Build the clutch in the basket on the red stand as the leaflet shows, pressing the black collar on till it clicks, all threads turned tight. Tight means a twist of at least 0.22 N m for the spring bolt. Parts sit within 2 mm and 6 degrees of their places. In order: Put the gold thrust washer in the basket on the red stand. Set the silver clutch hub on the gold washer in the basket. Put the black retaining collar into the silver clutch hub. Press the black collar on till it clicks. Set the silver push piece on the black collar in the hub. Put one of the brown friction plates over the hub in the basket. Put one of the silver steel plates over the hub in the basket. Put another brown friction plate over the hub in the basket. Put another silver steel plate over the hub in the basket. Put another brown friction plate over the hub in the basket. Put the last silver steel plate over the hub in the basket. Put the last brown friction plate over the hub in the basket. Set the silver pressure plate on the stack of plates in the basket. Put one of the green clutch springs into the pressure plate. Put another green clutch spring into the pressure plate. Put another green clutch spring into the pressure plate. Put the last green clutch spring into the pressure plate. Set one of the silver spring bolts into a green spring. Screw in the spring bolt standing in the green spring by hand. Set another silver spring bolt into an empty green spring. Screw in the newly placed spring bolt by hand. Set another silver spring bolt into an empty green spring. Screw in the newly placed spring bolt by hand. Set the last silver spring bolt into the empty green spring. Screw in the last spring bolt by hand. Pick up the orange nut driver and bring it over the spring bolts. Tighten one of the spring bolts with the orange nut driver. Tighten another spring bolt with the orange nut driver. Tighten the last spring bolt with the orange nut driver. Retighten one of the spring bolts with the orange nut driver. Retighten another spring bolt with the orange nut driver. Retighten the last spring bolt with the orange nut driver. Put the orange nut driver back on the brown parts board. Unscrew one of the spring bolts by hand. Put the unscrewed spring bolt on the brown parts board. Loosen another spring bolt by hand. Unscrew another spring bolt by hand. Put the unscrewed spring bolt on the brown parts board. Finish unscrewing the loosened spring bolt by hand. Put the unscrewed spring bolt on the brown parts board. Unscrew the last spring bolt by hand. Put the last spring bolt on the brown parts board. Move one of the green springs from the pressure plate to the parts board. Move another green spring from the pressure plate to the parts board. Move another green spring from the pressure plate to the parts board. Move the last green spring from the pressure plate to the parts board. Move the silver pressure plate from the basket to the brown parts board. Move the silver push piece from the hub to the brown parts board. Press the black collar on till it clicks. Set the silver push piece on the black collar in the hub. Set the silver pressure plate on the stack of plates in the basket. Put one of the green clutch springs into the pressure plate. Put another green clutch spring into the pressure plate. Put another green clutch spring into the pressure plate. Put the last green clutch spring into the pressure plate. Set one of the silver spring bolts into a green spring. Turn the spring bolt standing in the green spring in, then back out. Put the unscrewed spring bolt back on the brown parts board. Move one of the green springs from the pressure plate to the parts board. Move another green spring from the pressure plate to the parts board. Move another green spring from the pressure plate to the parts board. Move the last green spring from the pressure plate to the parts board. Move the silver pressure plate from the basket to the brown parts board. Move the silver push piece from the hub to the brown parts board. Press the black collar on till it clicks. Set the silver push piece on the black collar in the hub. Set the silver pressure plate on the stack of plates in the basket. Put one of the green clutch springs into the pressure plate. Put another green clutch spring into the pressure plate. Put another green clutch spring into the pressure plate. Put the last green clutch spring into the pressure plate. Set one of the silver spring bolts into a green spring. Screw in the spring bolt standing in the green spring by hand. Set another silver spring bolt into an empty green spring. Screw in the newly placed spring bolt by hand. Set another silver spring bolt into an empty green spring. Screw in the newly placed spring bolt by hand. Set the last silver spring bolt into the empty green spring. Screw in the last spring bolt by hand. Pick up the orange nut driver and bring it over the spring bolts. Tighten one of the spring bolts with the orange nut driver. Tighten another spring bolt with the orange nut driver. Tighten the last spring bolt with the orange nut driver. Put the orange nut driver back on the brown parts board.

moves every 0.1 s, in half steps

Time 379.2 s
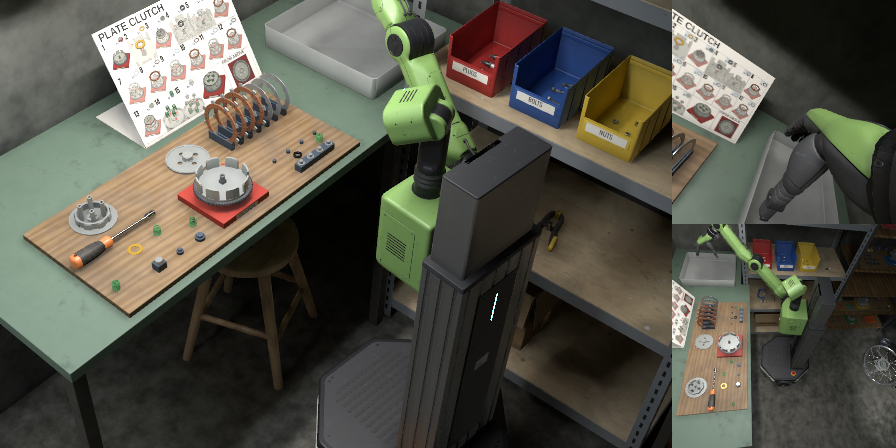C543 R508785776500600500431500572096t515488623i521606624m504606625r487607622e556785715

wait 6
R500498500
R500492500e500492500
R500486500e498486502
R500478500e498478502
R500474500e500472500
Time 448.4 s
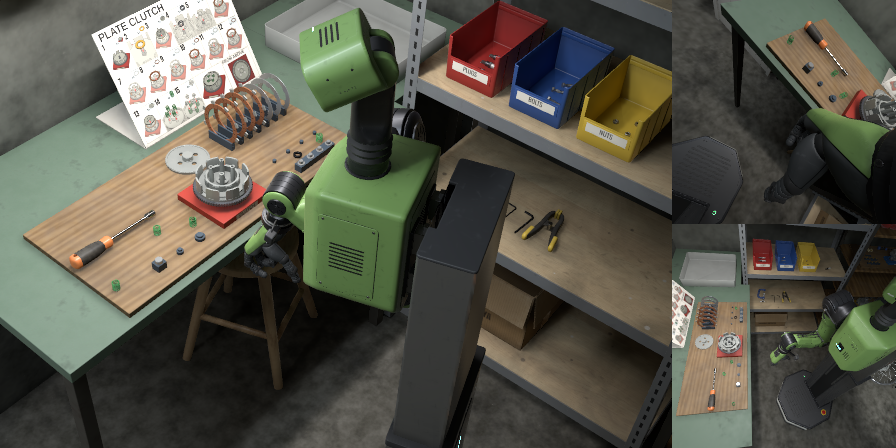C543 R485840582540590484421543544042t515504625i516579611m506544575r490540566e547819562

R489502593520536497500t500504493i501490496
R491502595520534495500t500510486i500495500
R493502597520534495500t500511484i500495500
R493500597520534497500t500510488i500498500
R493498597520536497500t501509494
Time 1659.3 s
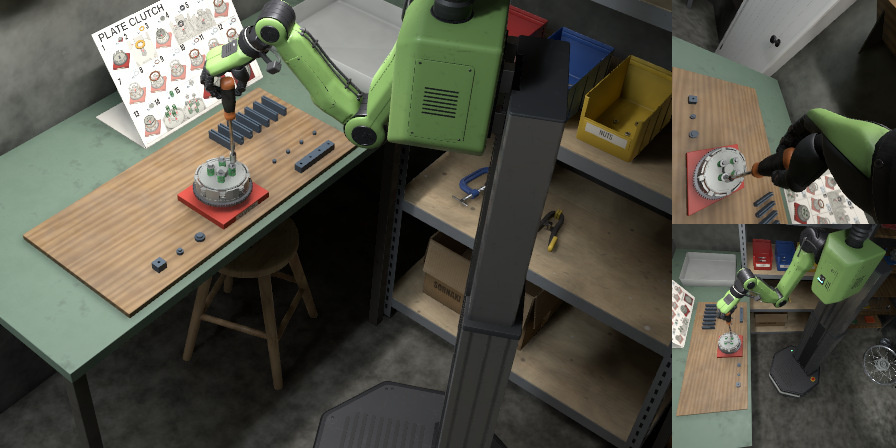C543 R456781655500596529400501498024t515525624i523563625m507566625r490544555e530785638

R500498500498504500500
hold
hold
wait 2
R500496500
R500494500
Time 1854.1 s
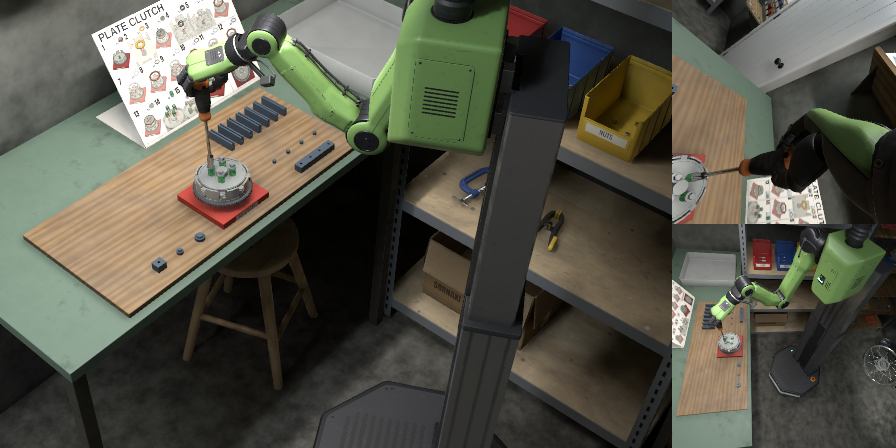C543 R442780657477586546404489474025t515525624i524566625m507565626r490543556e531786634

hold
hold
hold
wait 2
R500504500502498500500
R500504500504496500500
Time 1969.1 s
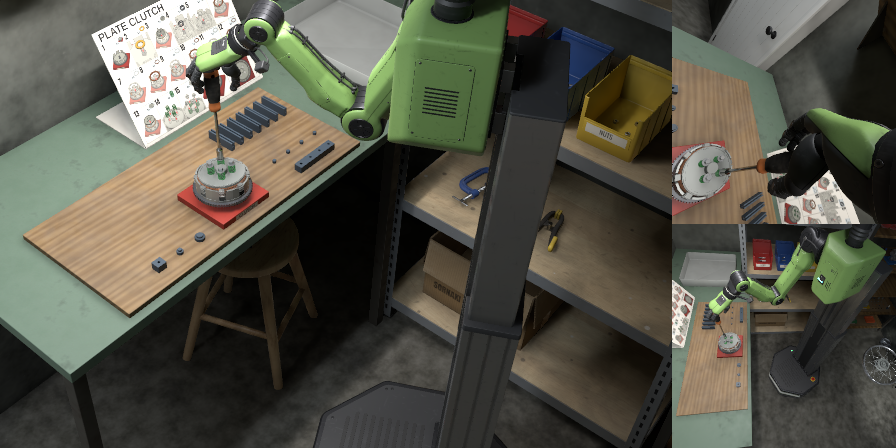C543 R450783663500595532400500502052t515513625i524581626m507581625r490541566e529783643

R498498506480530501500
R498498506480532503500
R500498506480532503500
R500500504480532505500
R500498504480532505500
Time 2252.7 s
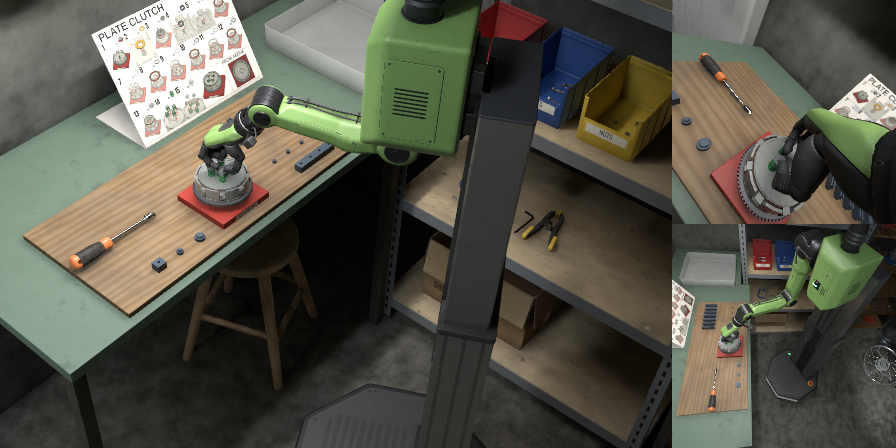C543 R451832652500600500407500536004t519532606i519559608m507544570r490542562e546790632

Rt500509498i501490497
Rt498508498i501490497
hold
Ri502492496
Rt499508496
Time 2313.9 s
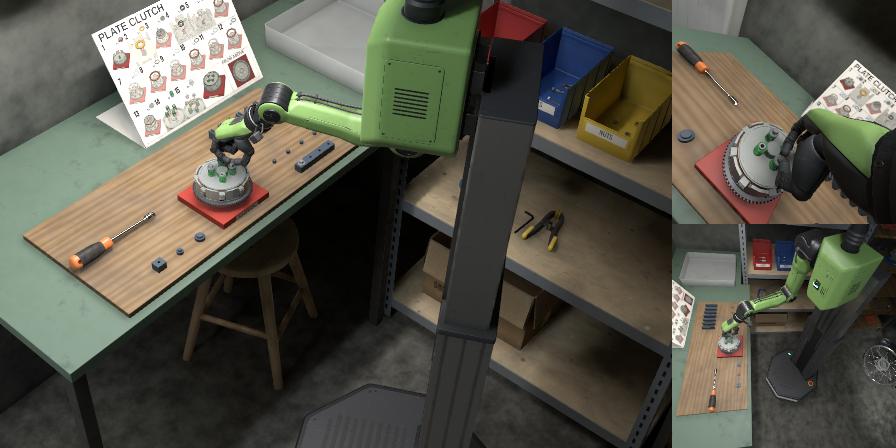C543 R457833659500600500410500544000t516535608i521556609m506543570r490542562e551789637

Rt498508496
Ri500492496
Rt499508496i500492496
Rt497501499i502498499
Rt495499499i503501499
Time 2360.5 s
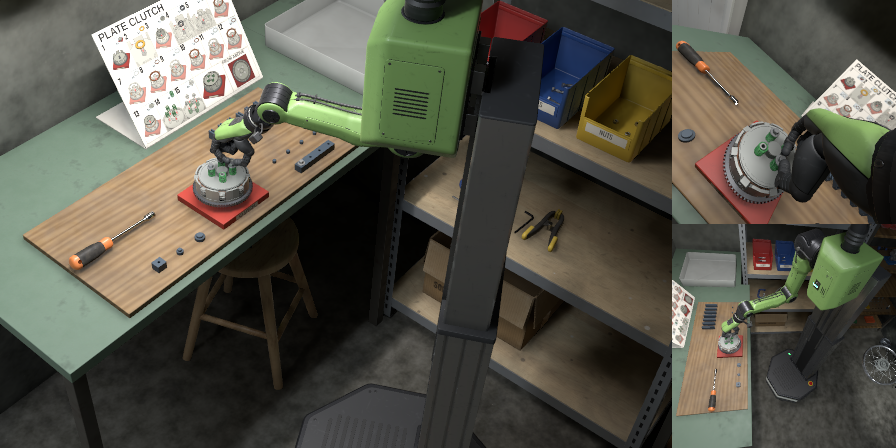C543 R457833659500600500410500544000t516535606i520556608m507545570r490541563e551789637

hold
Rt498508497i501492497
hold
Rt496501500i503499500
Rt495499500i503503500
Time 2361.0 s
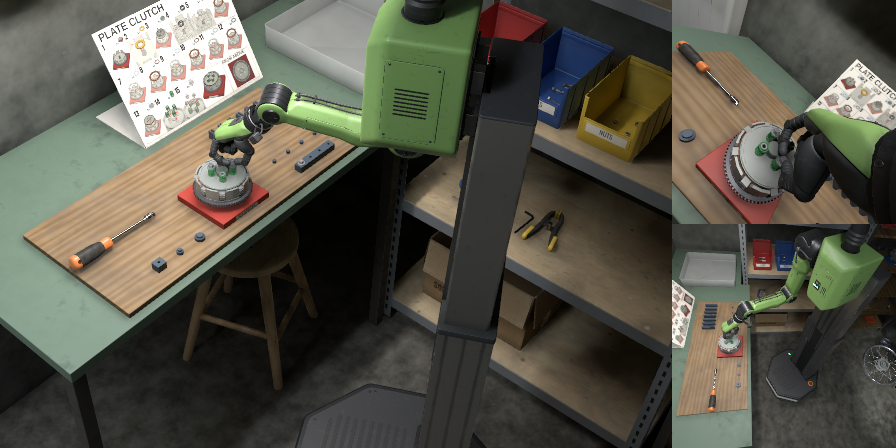C543 R457833658500600500410500544000t512536606i525553608m507545570r490541563e551789637

hold
Rt501497500i500505500
Rt506497499i495504499
Rt509497499i492504499
Rt508498500i492501500
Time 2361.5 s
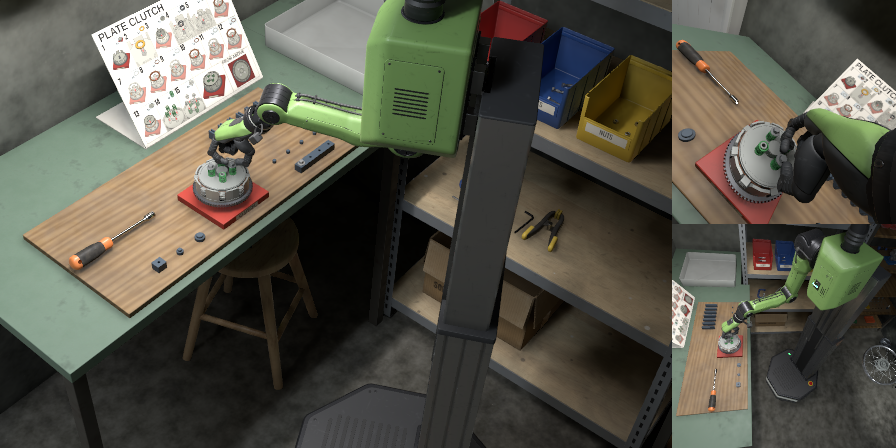C543 R457833659501600500410501544004t514533606i523560607m507545570r490541563e551789637

Rt505501500i496498500
Rt502504499i499494499
Rt501507498i501492498
Rt499506498i501492498
hold
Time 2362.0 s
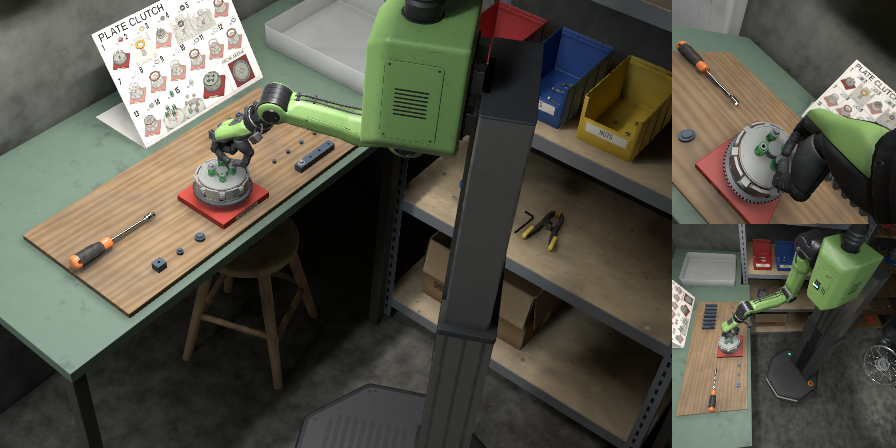C543 R456833658500600500410500544001t519534606i519556608m507545569r490541563e551789637

Rt498507497i502494497
Ri502494497
Rt497507497i502493497
Rt497508497i502493497
Rt497508497
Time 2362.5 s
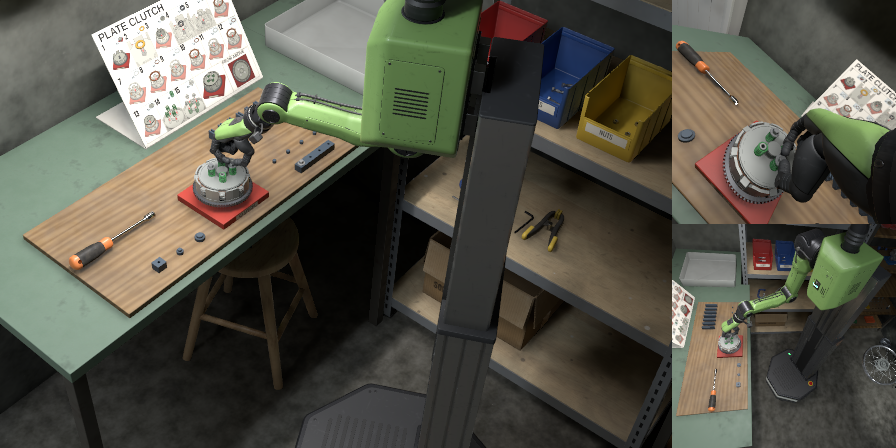C543 R457833659500600500410500544000t516535606i521555608m507545570r490541563e551789637

Rt498508497i501493497
Rt499508497i500493497
Rt497502500i502498500
Rt495499500i503502500
hold
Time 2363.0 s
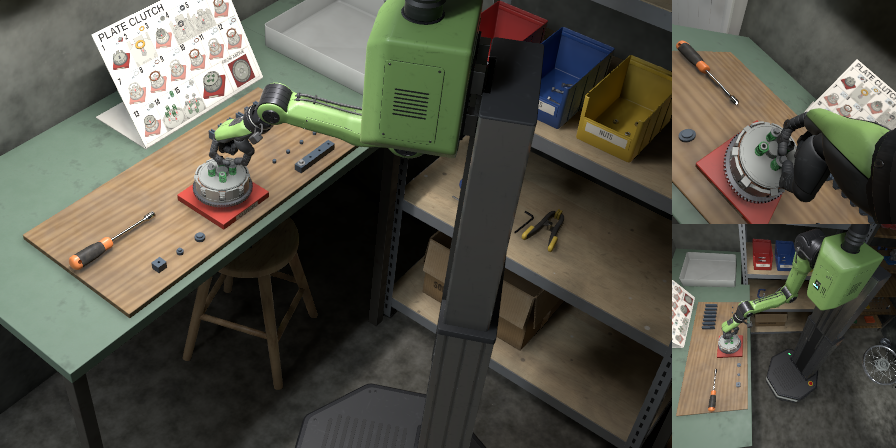C543 R457833658501600500410501544000t511537606i526554608m507545570r490541563e551789637

Rt499497499i502504499
Rt504497499i497504499
Rt508497500i493504500
Rt509498500i491503500
Rt506500500i494500500
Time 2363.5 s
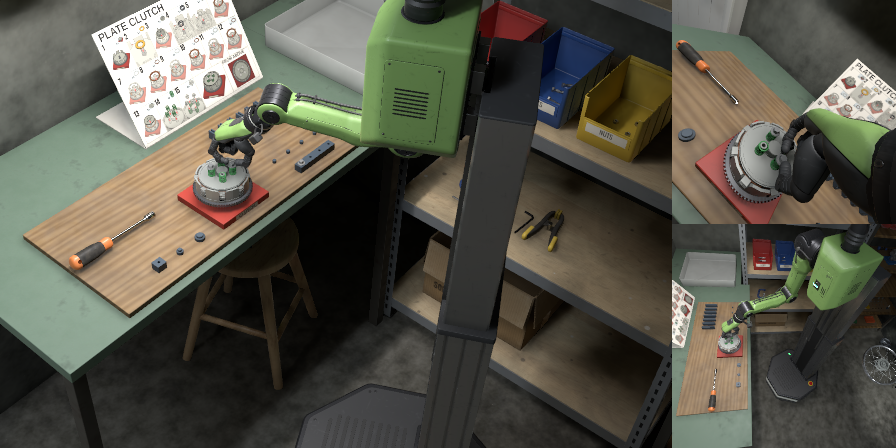C543 R457833659501600500410501544004t516533606i521560608m507545570r490541563e551789637

Rt503503499i498496499
Rt501506498i501492498
Rt500507498i501491498
Rt499506498
Rt498506498i501494498
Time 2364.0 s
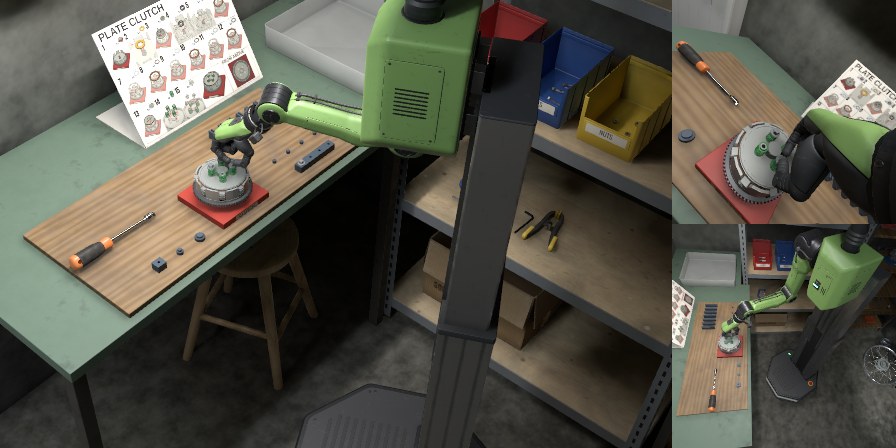C543 R456833659500600500410500544001t519534606i519556608m507545569r490541563e551789637

Rt498507497i502494497
Rt497507497
Ri502493497
Rt497508497i502493497
Ri502492497
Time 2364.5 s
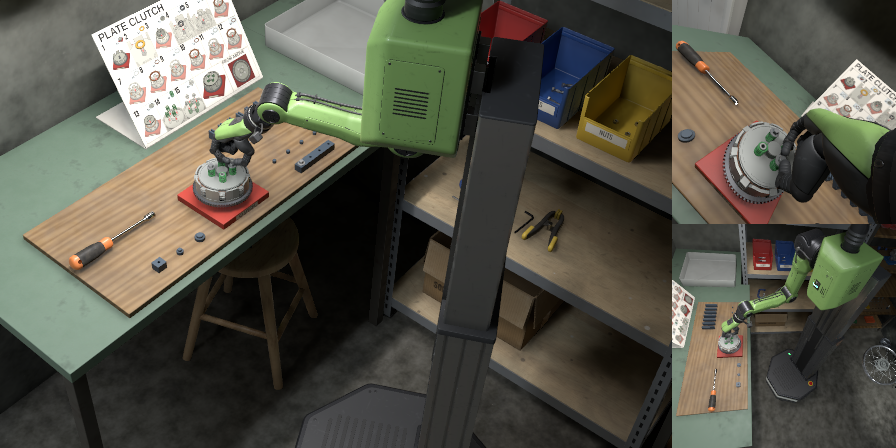C543 R457833659500600500410500544000t515535606i521556608m507545570r490541563e551789637

Rt498509497
hold
Rt496500500i502501500
Rt495499499i503503499
Rt497498499
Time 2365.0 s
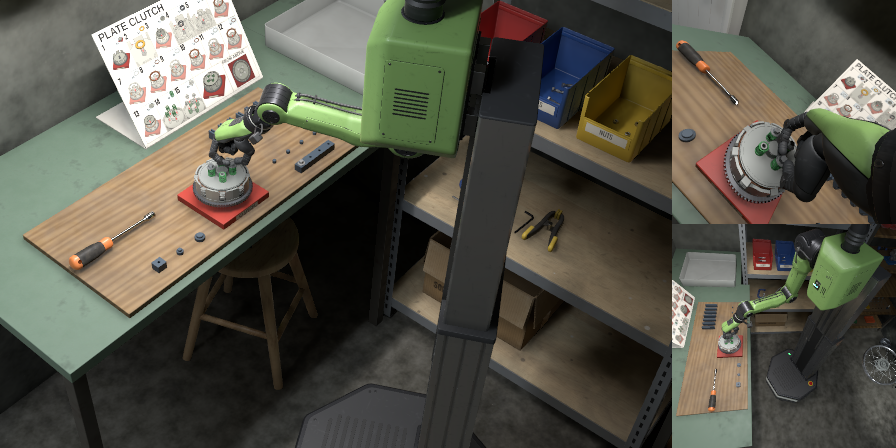C543 R457833658501600500410501544000t510537606i526554608m507545570r490541563e551789637

Rt502497500i499504500
Rt507497500i495504500
Rt509497500i491504500
Rt508499500i493501500
Rt504501499i496497499
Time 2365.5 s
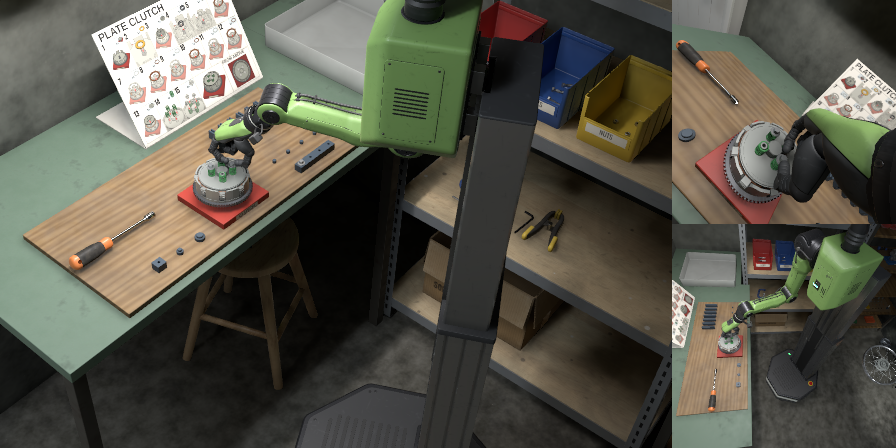C543 R457833658500600500410500544005t518533606i519560607m507545570r490541563e551789637

Rt502505499i500493499
Rt500507498i501491498
Rt499506498
Rt498506498
Rt498507497i502494497
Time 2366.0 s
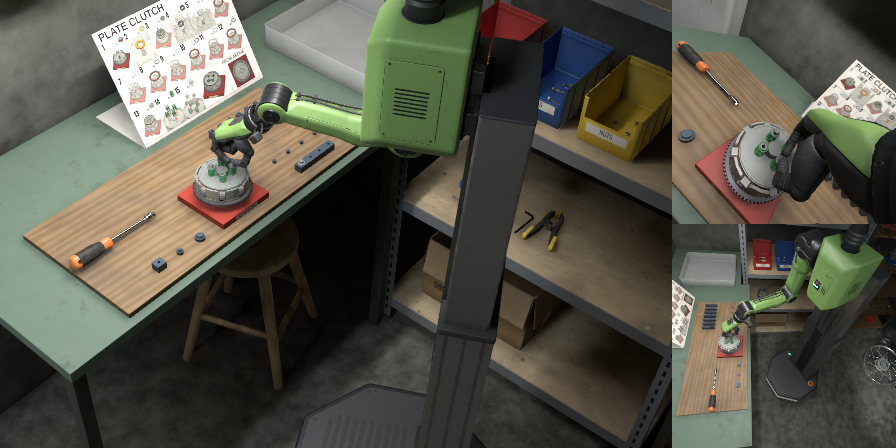C543 R456833658500600500410500544001t519534606i519556608m507545569r490541563e551789637

Rt497507497
Ri502493497
Rt497508497i502493497
Ri502493497
Rt499508497
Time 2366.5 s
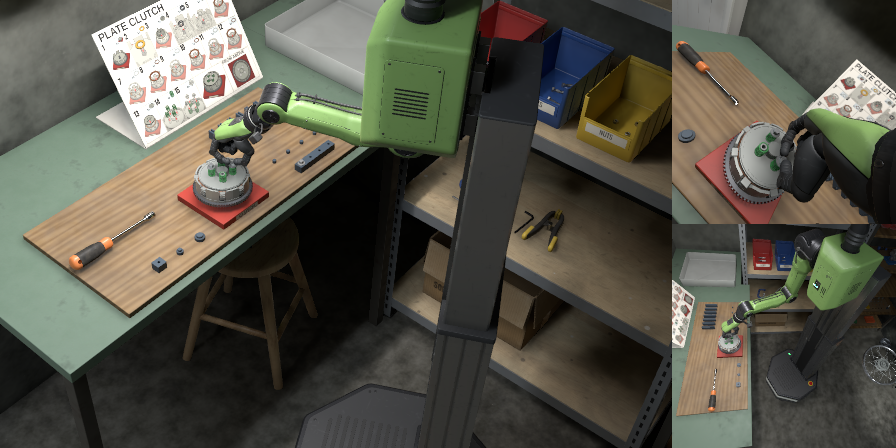C543 R456833658500600500410500544000t514536606i523554608m507545570r490541563e551789637

Ri500493497
Rt497501499i502499500
Rt495499499i503502500
Ri502504500
Rt500497500i501505500
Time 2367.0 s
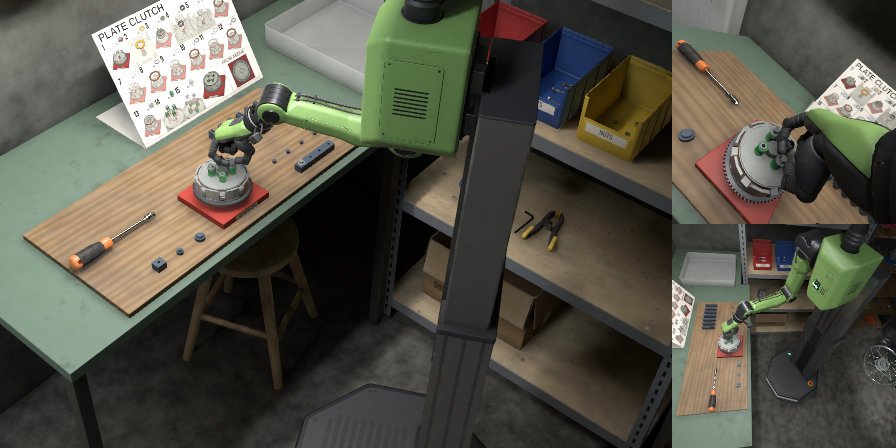C543 R457833659501600500410501544000t509536605i527555608m507545570r490541563e551789637

Rt505497500i496505500
Rt509497500i492504500
Rt509498500i492502500
Rt506500500i495498500
Rt502504499i498494499
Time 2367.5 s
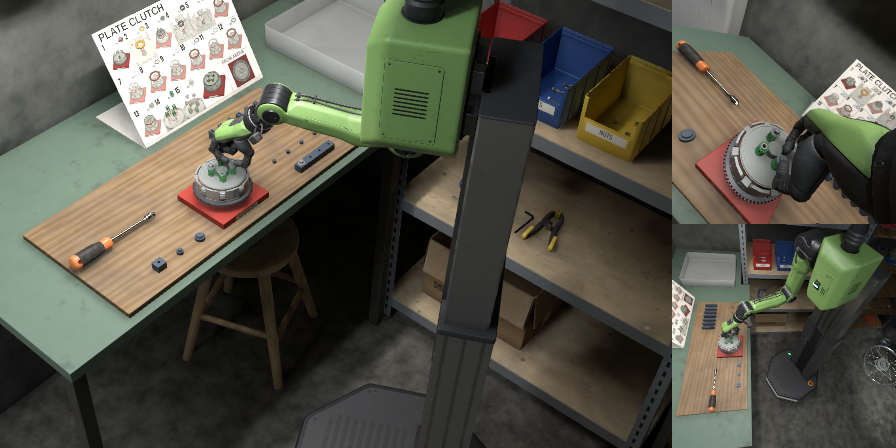C543 R456833658500600500410500544005t519532606i519560607m507545570r490541563e551789637

Rt500507498i500492498
Rt498507498i501492498
hold
Ri502493498
Rt498507497i502493497
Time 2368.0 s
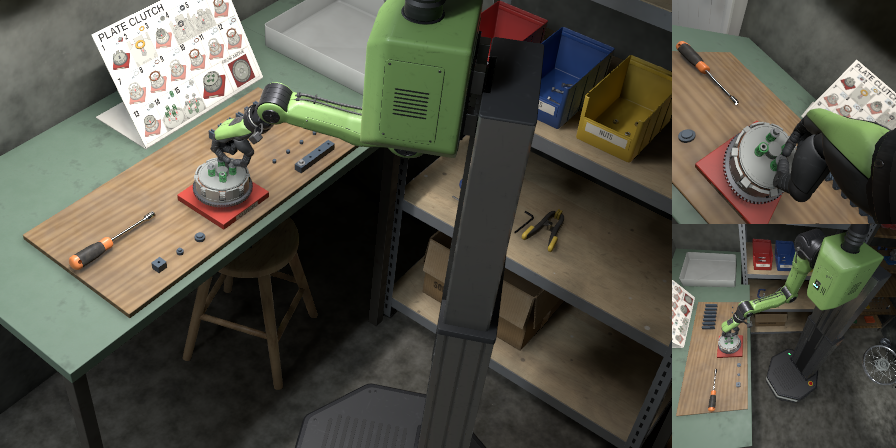C543 R456833658500600500410500544001t518534606i519556608m507545570r490541563e551789637

hold
Rt497508497i502493496
hold
Rt498508497i502492497
Rt499508497
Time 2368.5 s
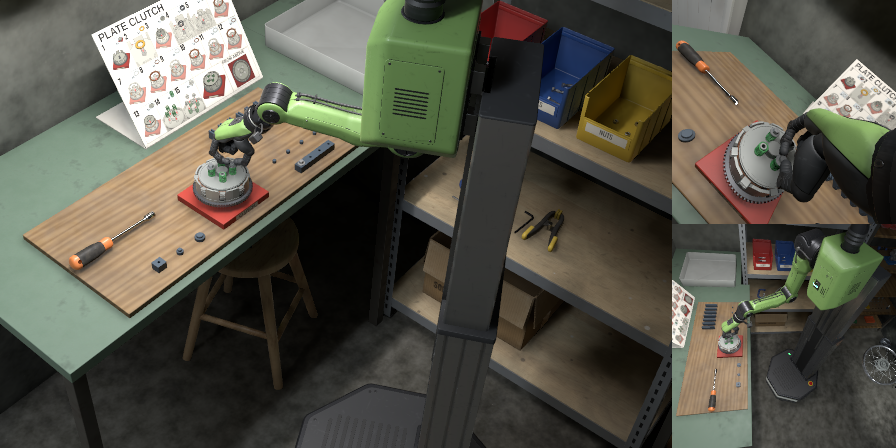C543 R457833659500600500410500544000t514536606i524554608m507545570r490541563e551789637

Rt497502500i502498500
Rt496500500i502502500
Rt495498499i502504500
Rt498498499
Rt503497500i498504500
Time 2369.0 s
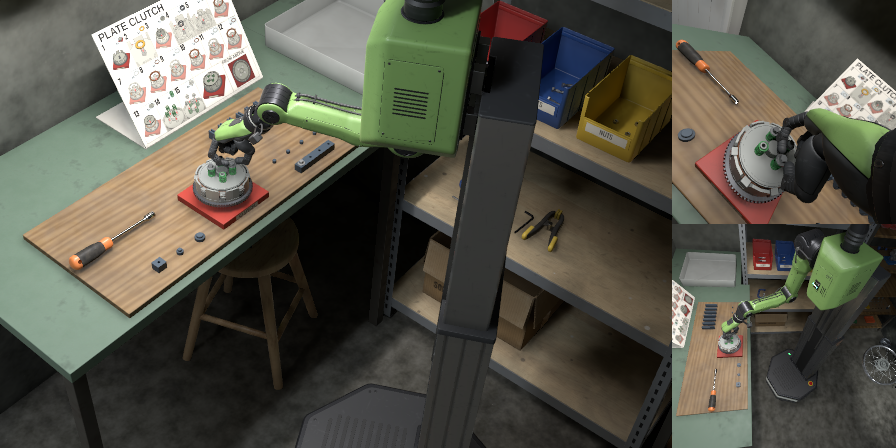C543 R457833659501600500410501544000t509535606i527556608m507545570r490541563e551789637

Rt508497500i494504500
Rt509497500i491503500
Rt507499499i494501499
Rt503503499i497496498
Rt501506499i500493498
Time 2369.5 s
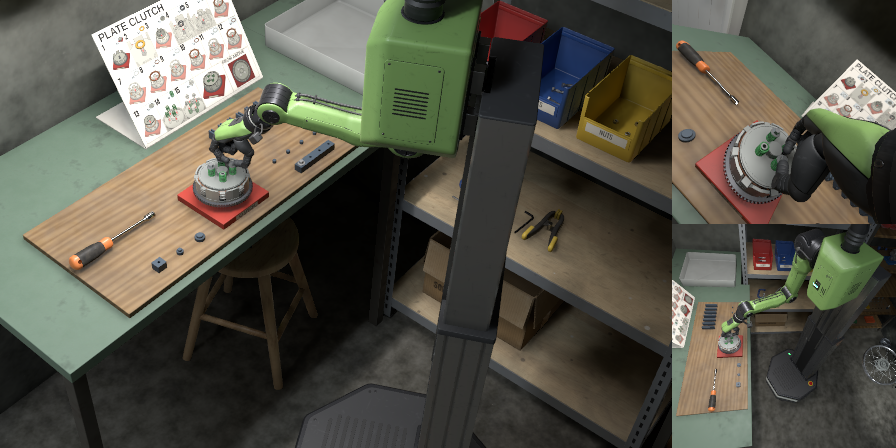C543 R456833658500600500410500544004t519533605i519559607m507545570r490541563e551789637

Rt500507498i501491498
Rt499506498
Rt498506498
Rt498507497i502494497
Rt497507497
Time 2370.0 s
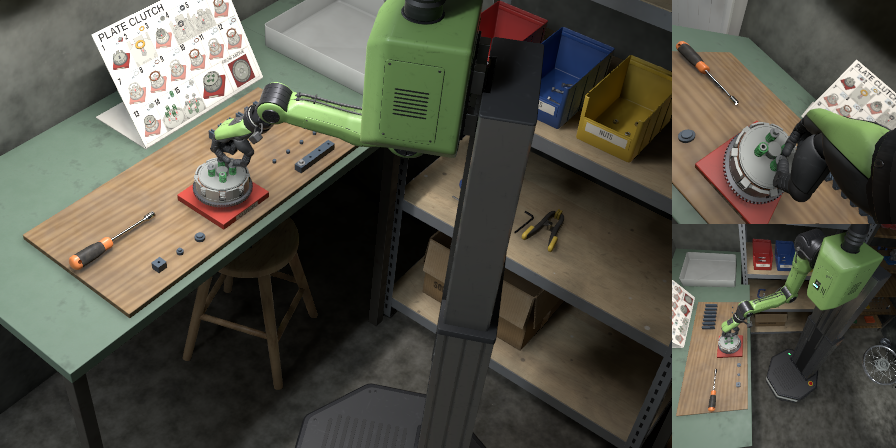C543 R456833658500600500410500544001t518534606i519556608m507545570r490541563e551789637

Ri502493497
Rt498508497i502493497
Rt498508497i501493497
Rt499508497
Rt499508497i499493497
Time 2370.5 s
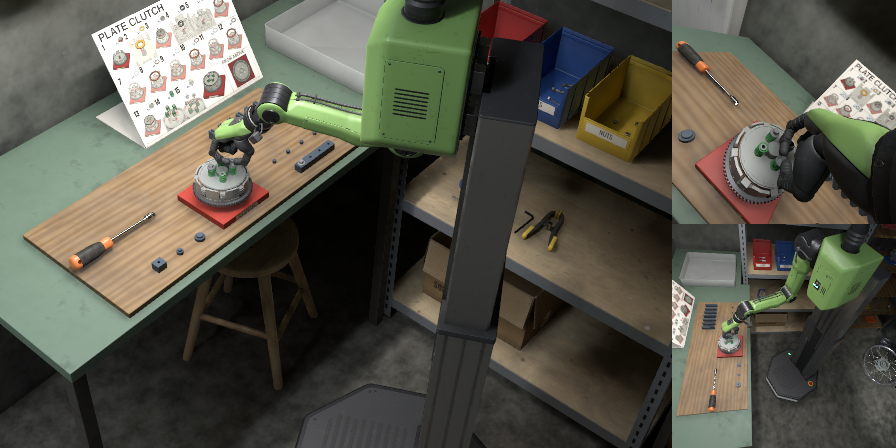C543 R456833658500600500410500544000t514536606i524554608m507545570r490541563e551789637

Rt496501500i503499500
Rt495499499i504502500
Ri503504500
Rt501497499i500505500
Rt506497500i495504500
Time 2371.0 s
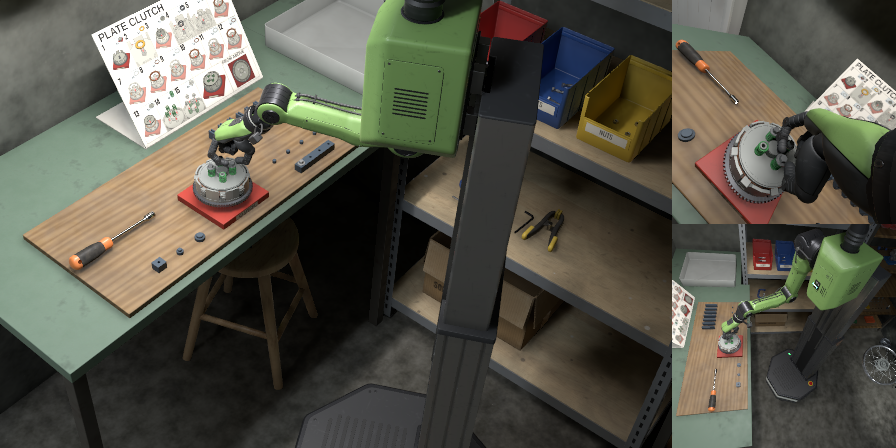C543 R457833659501600500410501544001t509535605i528557608m507545570r490541563e551789637

Rt509497500i491504500
Rt508498500i492501500
Rt505501500i496498500
Rt502504499i499494499
Rt501507499i501491498
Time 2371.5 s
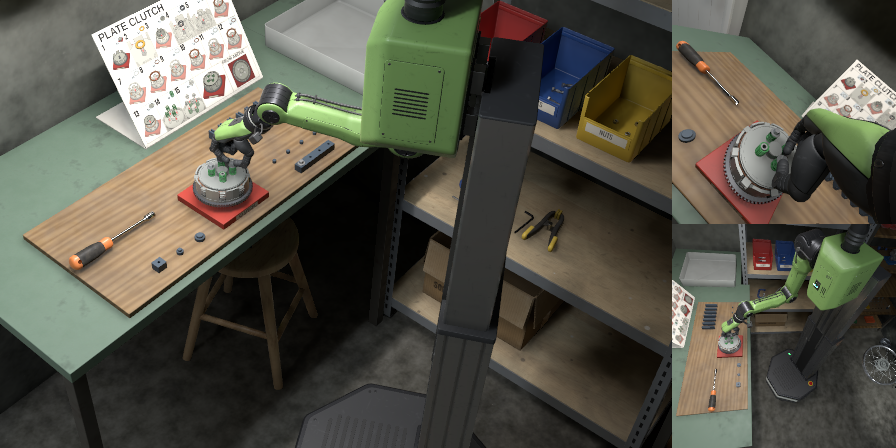C543 R456833658500600500410500544002t519534605i518558607m507545570r490541563e551789637

Rt499506499
hold
Rt498506497i502494497
Rt498507497
Rt497507497i502493497
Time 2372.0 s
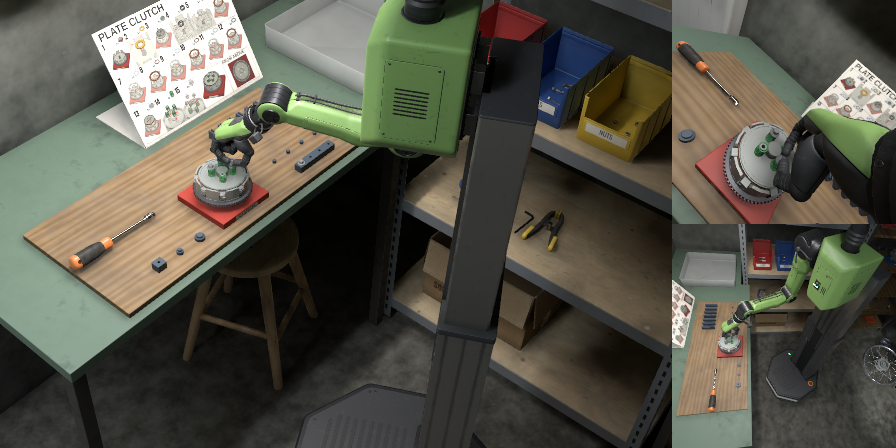C543 R456833658500600500410500544001t518535606i520556608m507545570r490541563e551789637

Rt497507497i502493496
Rt498508497i502492497
Rt498508497
hold
Rt497502500i502499500
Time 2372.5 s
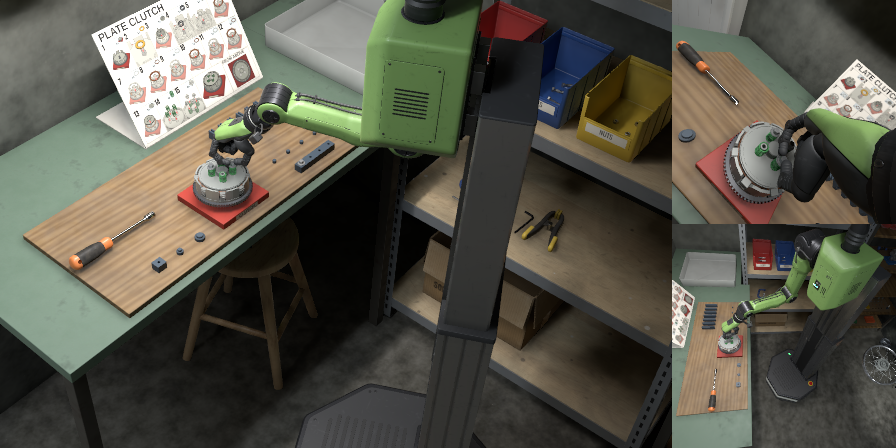C543 R457833658500600500410500544000t513536606i525554608m507545570r490541563e551789637

Rt495499499i503502499
Ri503503499
Rt499497500i501504500
Rt504497500i497504500
Rt508497500i493504500
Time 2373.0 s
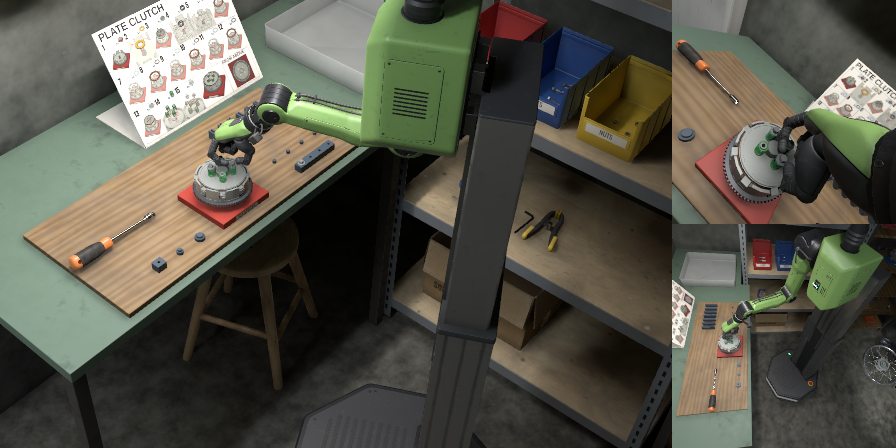C543 R457833659501600500410501544002t510534606i527558608m507545570r490541563e551789637

Rt509498500i492503500
Rt506500500i494500500
Rt503503499i498495499
Rt501506498i500492498
Rt500507498i501492498
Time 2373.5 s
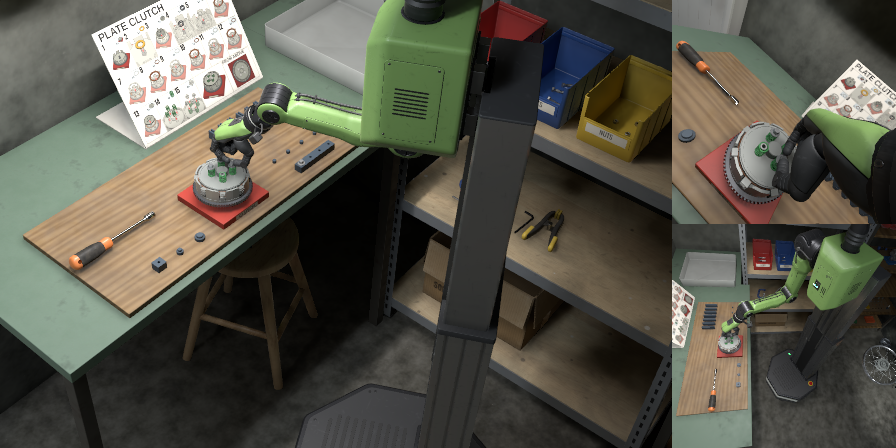C543 R456833658500600500410500544001t519534605i519557607m507545569r490541563e551789637

Rt499506498i501493498
Rt498506498
Rt498507497i502493497
Rt497507497
Ri503493497
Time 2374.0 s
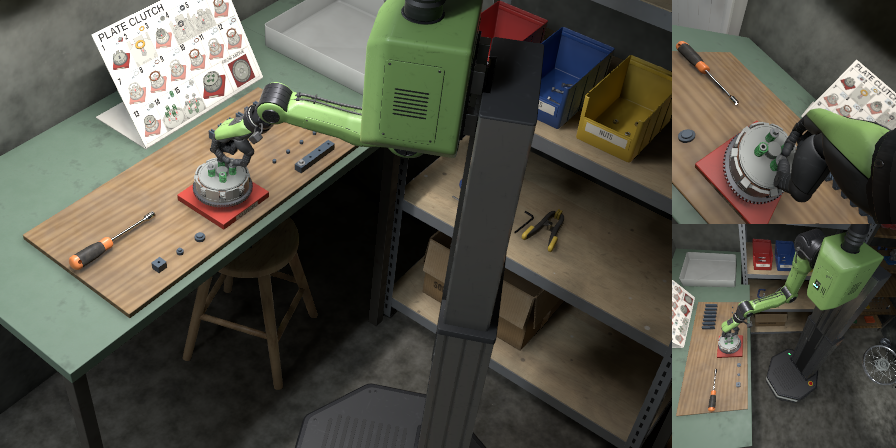C543 R456833659500600500410500544001t517535606i520556608m507545570r490541563e551789637

Rt497508497
Ri501492497
Rt499508497i500493497
hold
Rt496500499i503500499
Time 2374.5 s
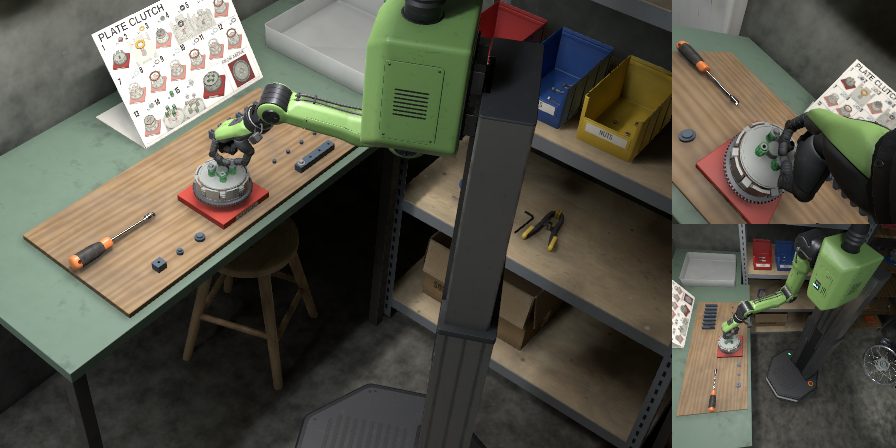C543 R457833658500600500410500544000t513536606i525553608m507545570r490541563e551789637

Rt494499500i503503500
Rt496498500i503504500
Rt502497500i499505500
Rt507497500i494504500
Rt509497500i491503500
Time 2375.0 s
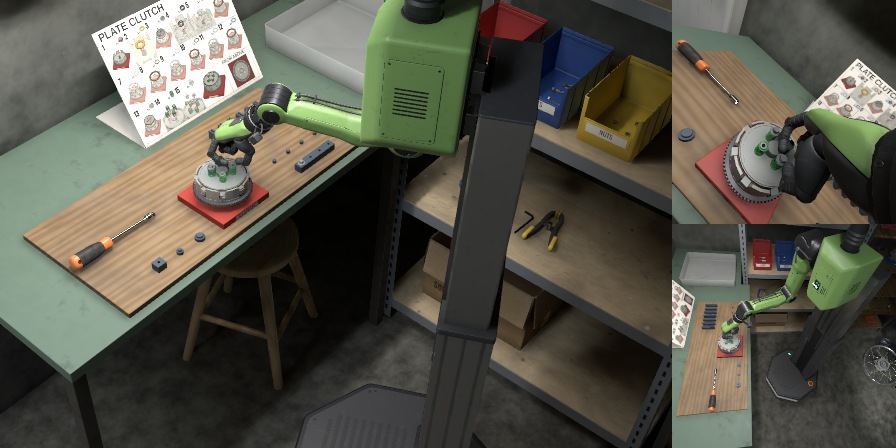C543 R457833659501600500410501544003t512534606i525559608m507545570r490541563e551789637

Rt507499500i493501500
Rt504502499i497497499
Rt502505498i500493498
Rt501507498i501491498
Rt499506498
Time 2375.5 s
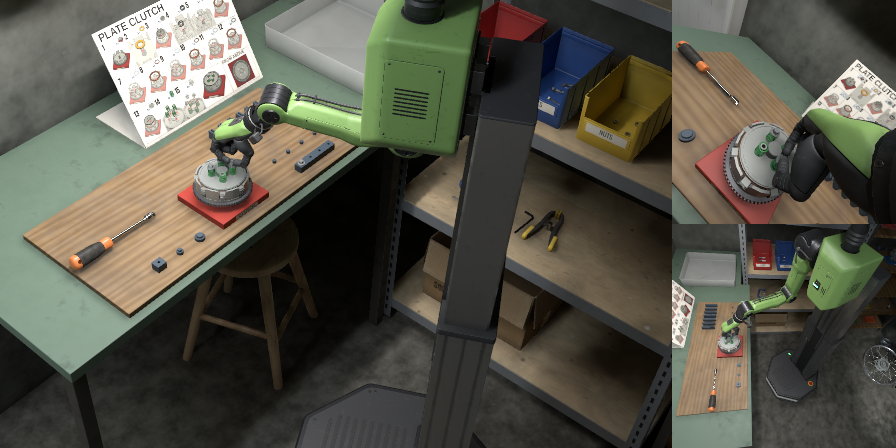C543 R456833658500600500410500544001t519534606i519556607m507545570r490541563e551789637

hold
Rt498507497
Rt497507497i502493497
hold
Rt497508497i502493497
Ri502493496
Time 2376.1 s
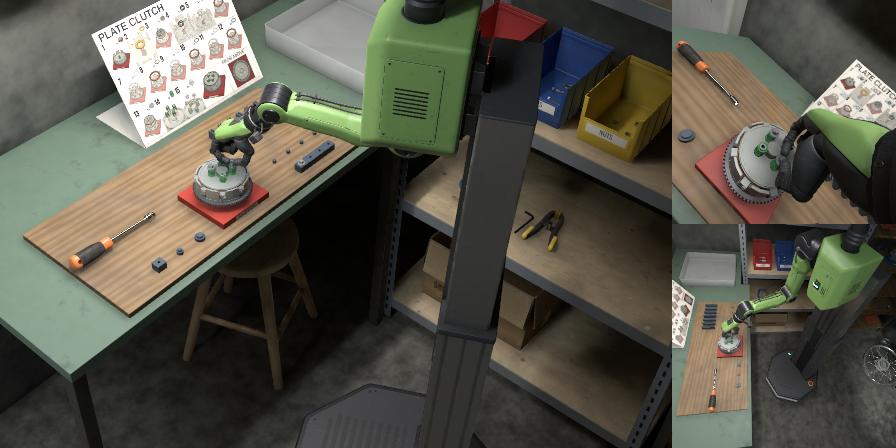C543 R456833659500600500410500544000t515535606i521556608m507545570r490541563e551789637

Rt498509497i501492497
hold
Rt497501500i502499500
Rt495499499i503502499
Ri503503499
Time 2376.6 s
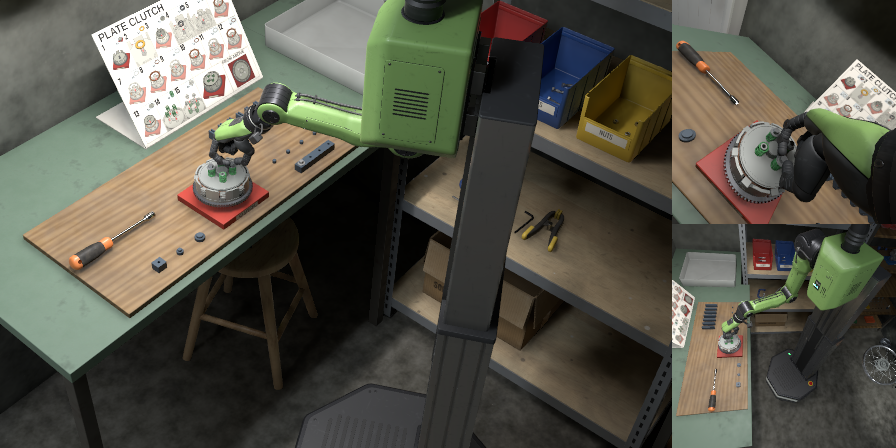C543 R457833658501600500410501544000t511537606i526554608m507545570r490541563e551789637

Rt500497500i501504500
Rt505497500i496505500
Rt509497500i492504500
Rt509498500i492503500
Rt505500500i495499500
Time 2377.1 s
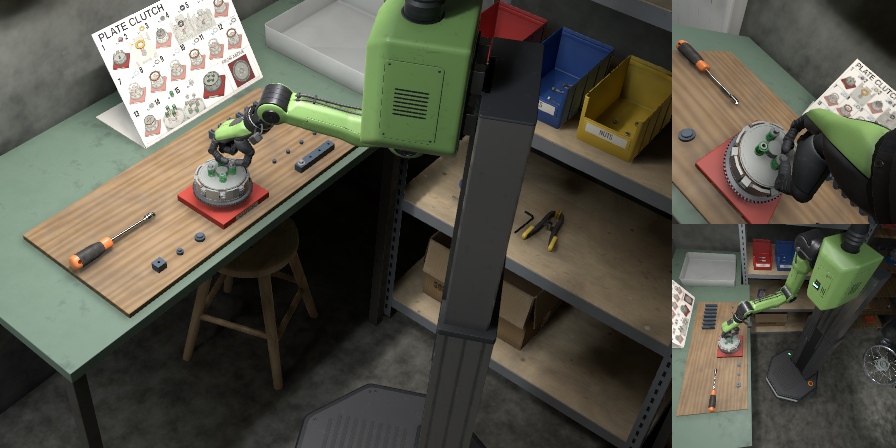C543 R457833659500600500410500544005t517533606i520560608m507545570r490541563e551789637

Rt502504499i498494499
Rt500507498i500491498
Rt499507498i501492498
hold
Ri502493497
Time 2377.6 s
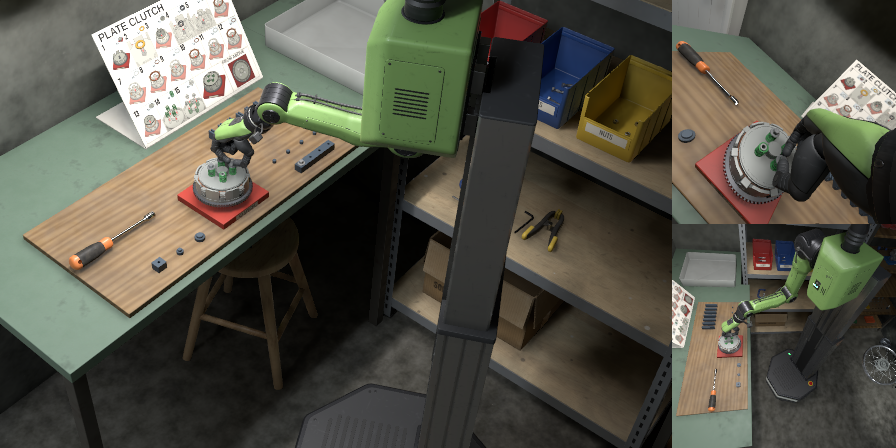C543 R456833658500600500410500544001t518534606i519556608m507545569r490541563e551789637

Rt498507497
Rt497507497i502493497
Ri502493497
Rt498508497i502493497
Rt498508497i501493497
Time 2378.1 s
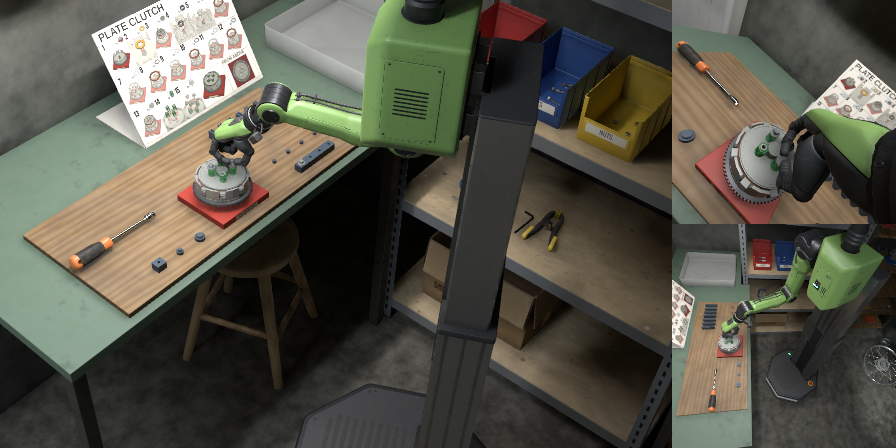C543 R456833658500600500410500544000t515535606i523554608m507545570r490541563e551789637

Rt499508497
Rt497502500i502499500
Rt495500499i503501500
Rt495499499i503503500
Rt498498499i502504500
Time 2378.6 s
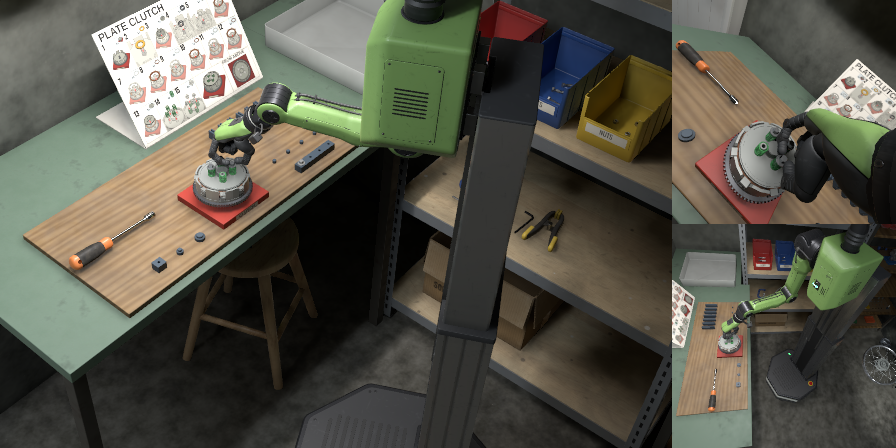C543 R457833659501600500410501544000t509536606i527555608m507545570r490541563e551789637

Rt503497500i498504500
Rt508497500i494504500
Rt510497500i492503500
Rt507499500i493500500
Rt503502499i497496499
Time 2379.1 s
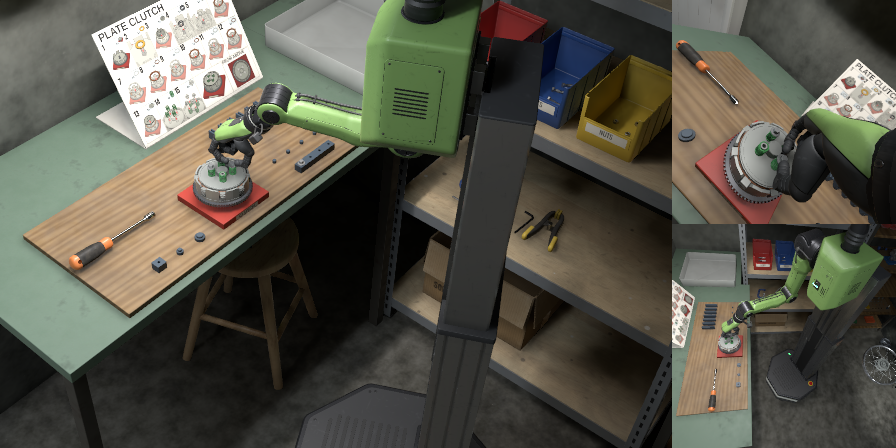C543 R456833658500600500410500544005t518532606i519560608m507545570r490541563e551789637

Rt501506499i500493498
Rt500507498i501492498
Rt499506499i501493498
hold
Rt498506497i502493497
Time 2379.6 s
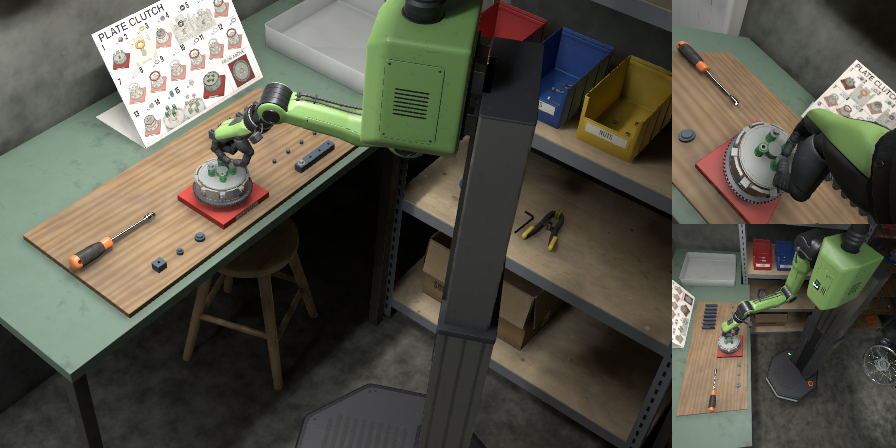C543 R456833658500600500410500544001t518535606i519556608m507545569r490541563e551789637

Rt498507497
Rt497507497i503493497
Rt497508497
Ri502493497
Ri500493497
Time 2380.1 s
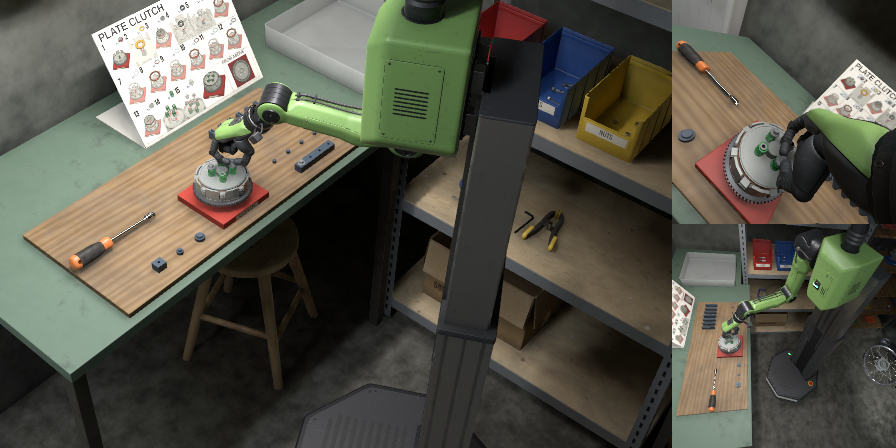C543 R457833658500600500410500544000t514536606i524555608m507545570r490541563e551789637

Rt499508497i499493497
Rt499505498i499496498
Rt496501499i501500499
Rt495499499i503503500
Ri503504500
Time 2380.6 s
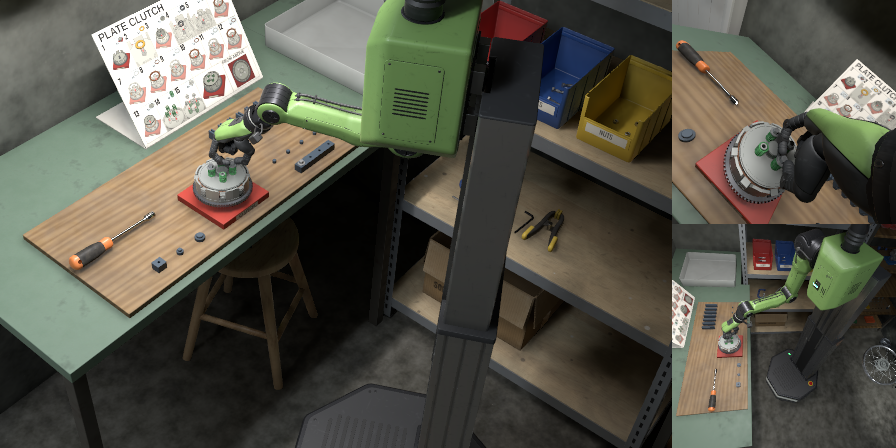C543 R457833659501600500410501544000t510537606i526554607m507545570r490541563e551789637

Rt501497500i499505500
Rt506497500i495504500
Rt509497500i493503500
Rt499500500i501500500
Rt499500500i501501500m500500502r500500501
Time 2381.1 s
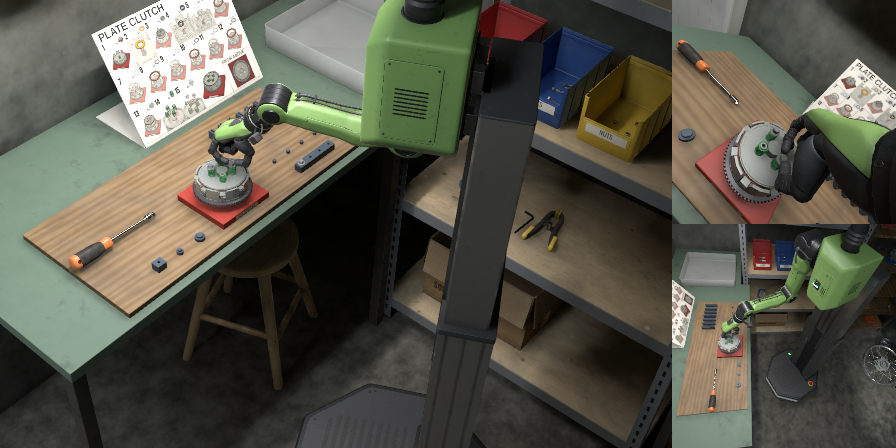C543 R457833659501600500410501544004t515533606i522560608m507545570r490541563e551789637

Rt502499501i497503500m499499504r500499503
Rt505498501i494503500m499499504
Rt504500501i495500500
Rm500500501
hold
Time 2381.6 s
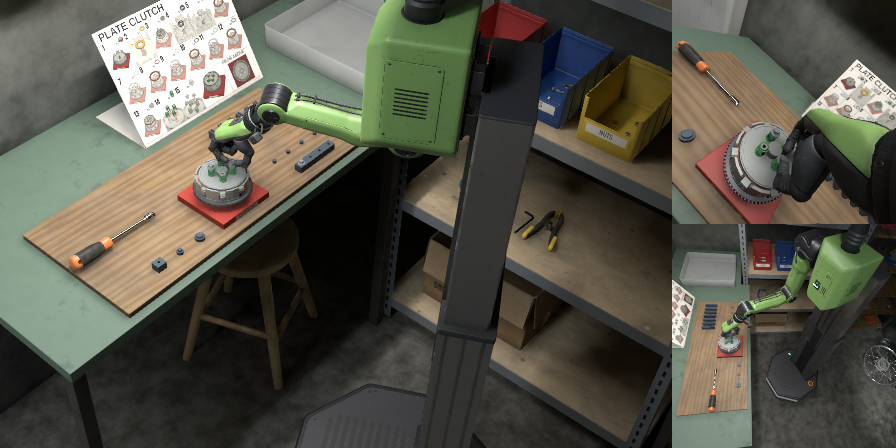C543 R456833658500600500410500544004t517533607i518561608m506543574r490540566e551789637

Ri499499500
hold
Ri499500500
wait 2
R500500500
R500498500500500500500
R500498500
